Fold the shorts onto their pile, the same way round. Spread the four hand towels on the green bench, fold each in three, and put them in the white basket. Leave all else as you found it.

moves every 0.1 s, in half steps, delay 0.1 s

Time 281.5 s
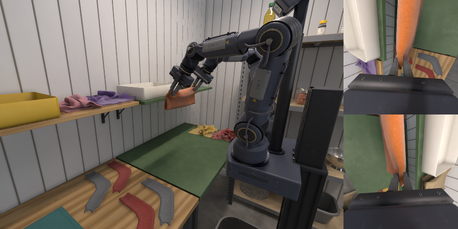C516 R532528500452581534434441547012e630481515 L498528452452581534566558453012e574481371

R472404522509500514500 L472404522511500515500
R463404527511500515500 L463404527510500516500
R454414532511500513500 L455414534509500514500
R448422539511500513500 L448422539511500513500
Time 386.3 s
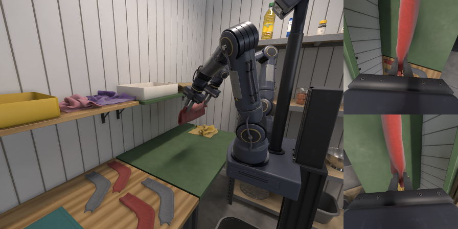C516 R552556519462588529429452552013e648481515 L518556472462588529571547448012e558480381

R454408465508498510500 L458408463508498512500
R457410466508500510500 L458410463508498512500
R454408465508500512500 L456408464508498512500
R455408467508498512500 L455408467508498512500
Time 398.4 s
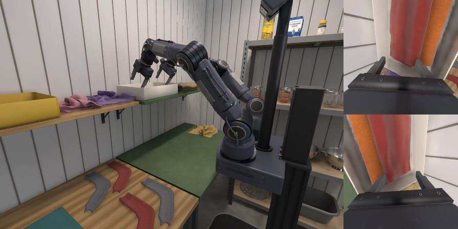C516 R481524535454583532433444548084e582501530 L448525489455583532568555451084e519492407

L504498499
R503498501
hold
hold
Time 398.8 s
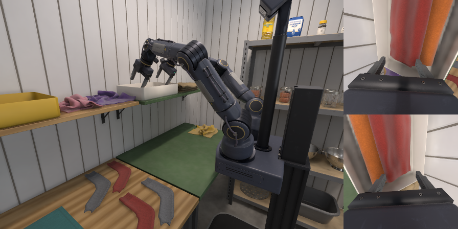C516 R481524535454583532433444548084e581501531 L448524489455583532568555451084e519492407

R502500499498500501493 L502498499500500500493
R502500499494500500500 L504500501497500497500
R502500499487498498480 L504502501493500492480
R499502498475496496500 L503506503491500486500
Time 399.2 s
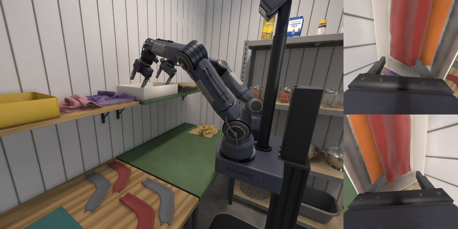C516 R481525535454584530433445549084e581501531 L448525489456584531568554451084e519492408

R499506496468496494478 L503508503487500481478
R499508496466496494500 L505510503487500479500
R501508496466496494492 L507510502485500480492
R503510495465496495500 L506512500485500482500
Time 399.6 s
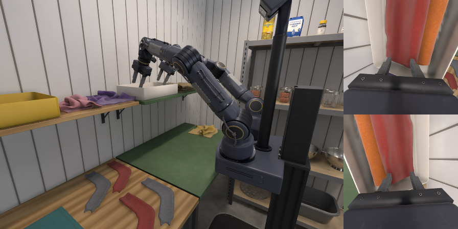C516 R480526535457590512429459557051e578505532 L448526489466591524574541447051e514496416

R503512495465496497500 L504514501487500481500
R504518499466494499500 L504520499487498481500
R504524499466492501500 L506526498488500483500
R506530498470492498500 L506530498486500484500
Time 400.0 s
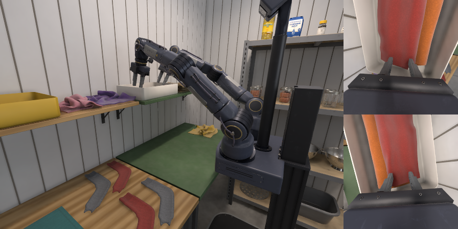C516 R480529534459591488426476563043e574510534 L449530489480597515579525444044e510501426

R505532496475492494500 L506530498489500485500
R503528497483492493500 L506528498489500487500
R503522497489494493500 L506520494492500490497
R503512497496498495497 L506512498
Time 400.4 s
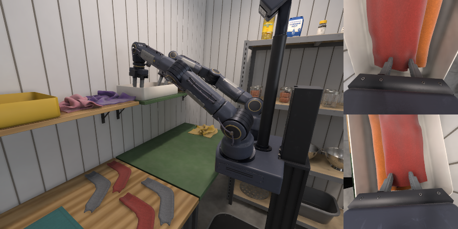C516 R480535534464588469422490562043e572516537 L449536489491599507581512442043e508508435

R503506497499500498496 L504506499
R504504499502500499509 L504504499500500500496
hold
L502502499500500500503
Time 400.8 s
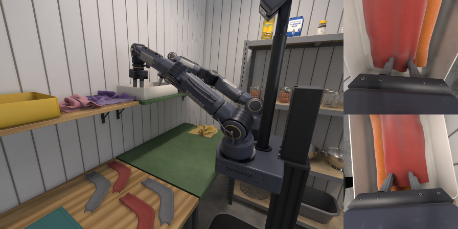C516 R481536534466588466421493561039e570517536 L450537489493600505581509442039e507509437

hold
hold
R502502499
hold
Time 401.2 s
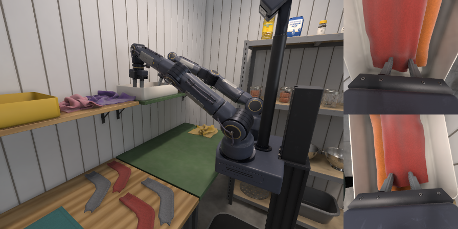C516 R481536534466588467421493561042e570517536 L450537489493600505581508442042e507509437

hold
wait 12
R504502499500500500505 L504502499500500500505
R505504496 L505504496
R507504496502500499511 L507502496501500502511
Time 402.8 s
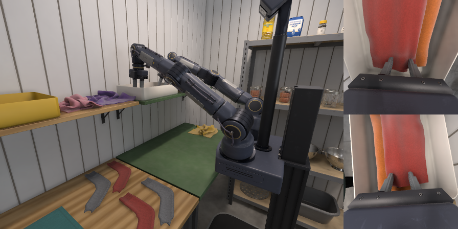C516 R481536534466588466421493561042e570517536 L450537489494600505581508442042e507509438

R509502495 L509502495
R509500495503500501505 L509502495500500500514
R509502495 L507502496
R508502497500502500506 L507502496500500500506
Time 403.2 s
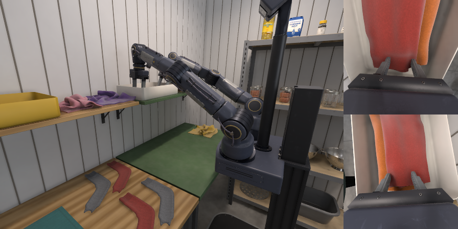C516 R482536533466588467421492561057e572517538 L451537488493600505581509442057e507507434

R507502496 L508502493
R509500495500500500506 L508502493500500500506
R509500495 L509502495
R509500495500500500505 L509502495500500500507
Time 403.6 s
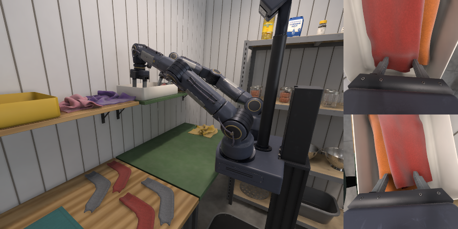C516 R483537532466588467421492561069e575516540 L452537487493600505581508442067e508506432

R509502495 L509502495
R507502496 L506502494
hold
hold
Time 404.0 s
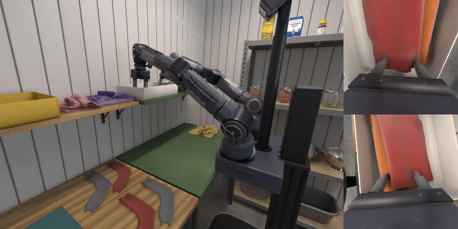C516 R484537531466588467421492561074e576516541 L453537487494600505581508442074e508505430

R504500499
hold
hold
R502488499505502503500 L502494499503500508500
R503476501513506506500 L501482497506498513500
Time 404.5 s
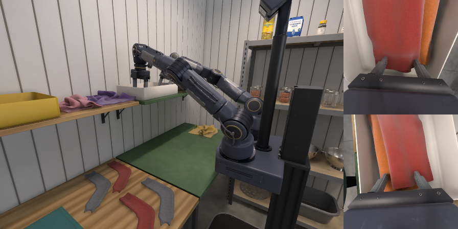C516 R484537531466588467421492561074e576515542 L453537487493600505581508442074e508505430

R506460500522508508500 L503466495513498519500
R508454499528510509500 L503456497516500522500
R511454496532510508500 L506454494517500524500
R516462497534508506500 L509458490516500522500
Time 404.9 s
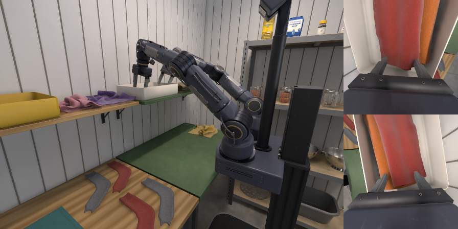C516 R484529532459590484426477563074e580509539 L453530486480597514579524444074e511499422

R519464494534506506500 L515460489515500520500
R521464489534506506497 L518462485515500520497
R528466484533506504500 L524462483513500519500
R534466482530506502493 L529462480511500515492
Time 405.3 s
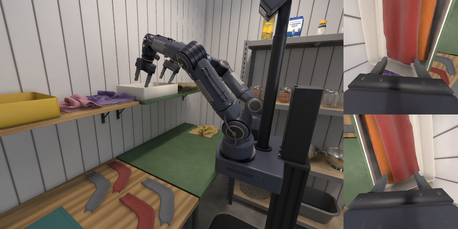C516 R488522530456589508430460559074e585501535 L455523484466591524574542448074e519492410

R540466476525504500500 L537464473508500510500
R547468471518502496492 L546468468504500507496
R552472466513500494500e523480488 L551472464
R552476468511500494500e522482490 L552476466501500502500
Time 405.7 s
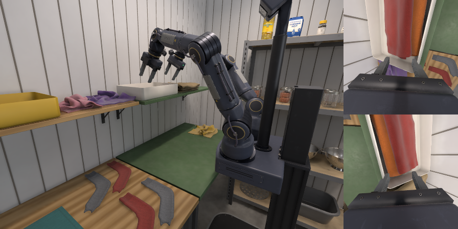C516 R496515525457587523431451554062e592494531 L463516478459587528571549450062e529486400

R545482470509500497500e522484490 L545482470501500502500
R533488478508500497500 L533488478
R520494489 L519492487
R508498497501500497497 L507498496500500500497
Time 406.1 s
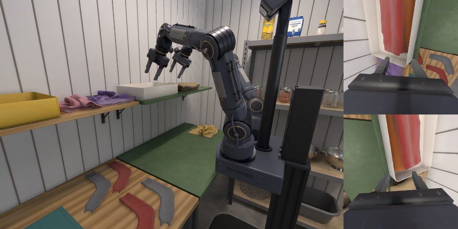C516 R504512519459586529430449550062e596490529 L471512473458586528571551450062e538483394

hold
R502500499500500500500
hold
hold
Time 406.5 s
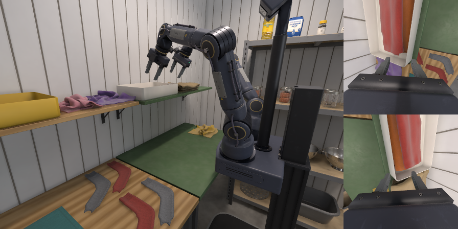C516 R504512519459587529430450550059e596490528 L471513472458586528571551450059e538482393

hold
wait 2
R491500505500500500497 L496498506499500498497
R477502514500500500489 L488500515499500496489
R461504522497500499500 L475506525498502494500
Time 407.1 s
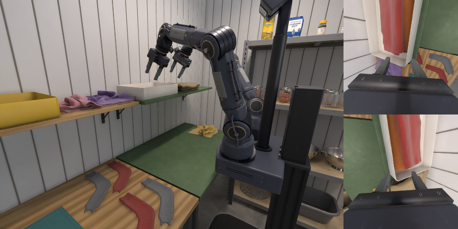C516 R503512520459587529430450550059e594491528 L470512473459587528571550450059e536483395

R450508527497500499479 L468508532496502495479
R447510531499500498500 L467510532496500493500
R447512531499500498491 L467512532495500491483
R449516530499500498500 L467516532495500491500
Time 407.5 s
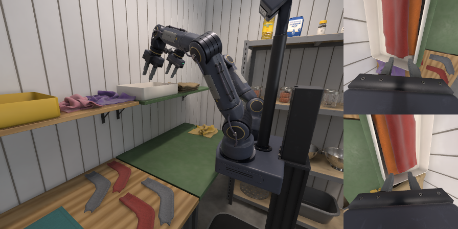C516 R492514526461588528429452551032e583496525 L463515480464589526573545448032e525487404

R451522531497500499500 L467524534495502491500
R455528530497500499500 L468532532494500494500
R461534528499500496500 L470540529494500494500
R469544521499500496500 L476550523496500495500
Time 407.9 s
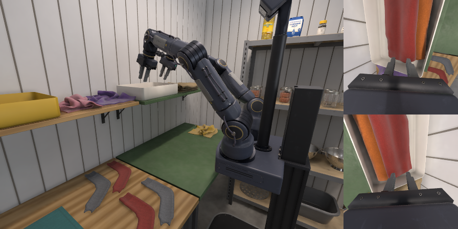C516 R483519532462589526428454552029e575501522 L456519486469592523575538447030e519492413

R478550516 L482554517496500495500
R491544510500500500500 L492546507
R497534505 L499534504e484512497
R503518501e499510517 L502516499
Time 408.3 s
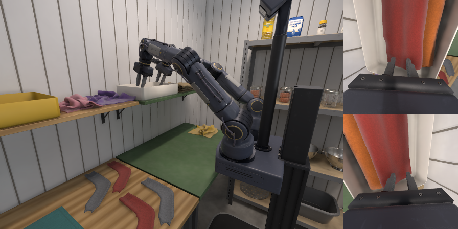C516 R477528535464590526427456552029e571506523 L452530490473594520577534445030e514496418

R504506499
hold
hold
hold
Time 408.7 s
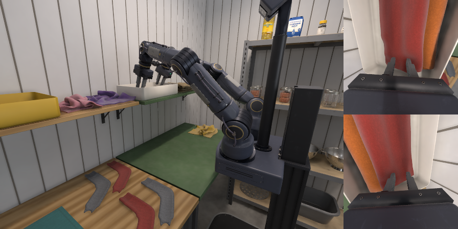C516 R477531535464590526427456552029e571507525 L452532490473594520577534445030e513497416

hold
R502500499 L504502499
R502504499 L504504499
R504506499 L502504499
R504506501 L503504501
R504504501
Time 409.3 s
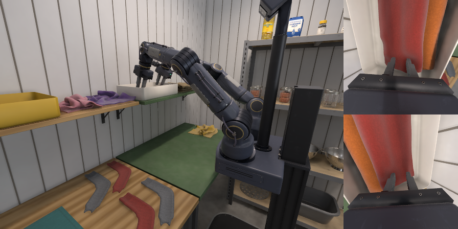C516 R477532535464590526427456552029e571507526 L452533489473594520577534445030e513497416

hold
R502500499 L502500499
hold
R502502499
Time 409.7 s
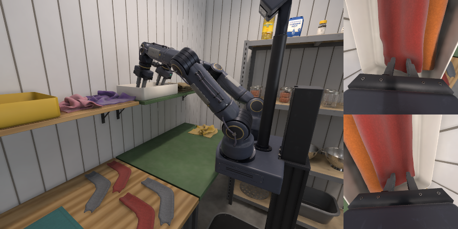C516 R477532535464590526427456552029e571507526 L452533490473594520577534445030e513497416

hold
L503502501
R503500501
R503502501 L501500502
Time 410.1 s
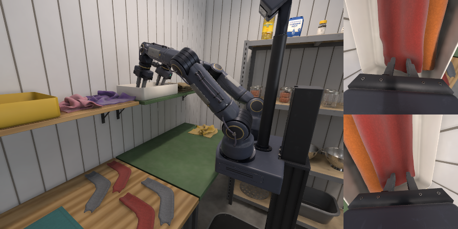C516 R477533535464590526427456552029e571507526 L452534490473594520577534445030e513497416

R501502502 L495500504
L492502507
R499500503 L489502510
R499502503 L489500510
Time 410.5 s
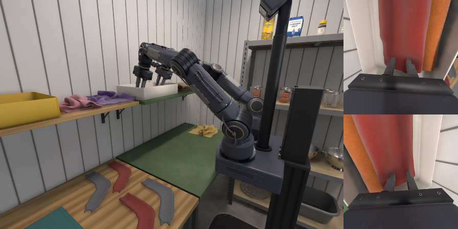C516 R477533535464590525427456552029e571507526 L451534490473594520577534445030e512498417

R499502503 L490500508
L490502508
R501500502 L491502510
R499502503 L489500510
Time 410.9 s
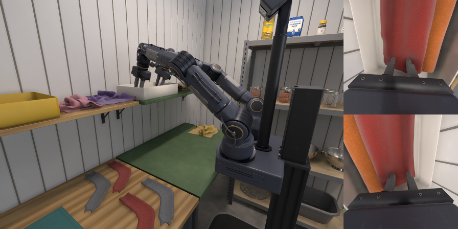C516 R476533536464590525427456552029e570508526 L448534492473594520577534445030e511500421

R499502503 L489500510
R499500503 L492500507
hold
hold
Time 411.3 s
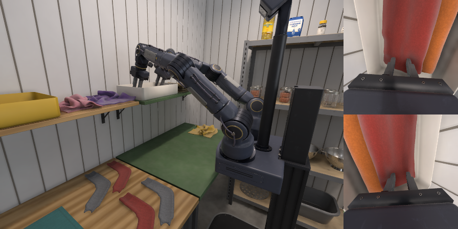C516 R475534536464590525427456552029e570508525 L446534494473594520577534445030e509502424

hold
R504492499497500499500 L502494499500500500500
R506484498497500497505 L503486497499500498504
R513478494493500492500 L509480490496500495500
R521476489492500488509 L514476480494500494507
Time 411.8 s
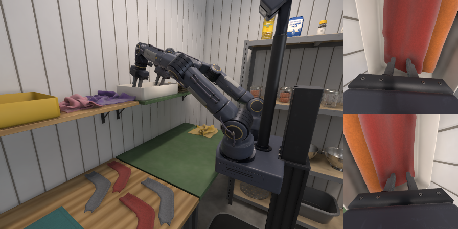C516 R475532536465591524426458553029e568509524 L446533494474594520577533445030e509502425

R530478482491500486500 L520478472493500492500
R532486481491500486507 L525486468493500492505
R533494480489500485500 L528492465492500490500
R533500480489500485503 L527498468492500490500
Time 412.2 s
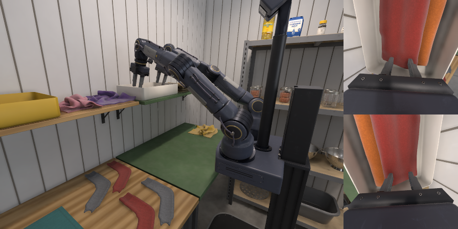C516 R480528533474595518423468555043e564510516 L449529489479597515579526444040e510501426

R528506484491500486500e481518468 L523502475494500489500
R524508490494500489500e488512483 L520504483496500493500
R517506494 L514504491497500497500
R510502499 L508500497497500499503
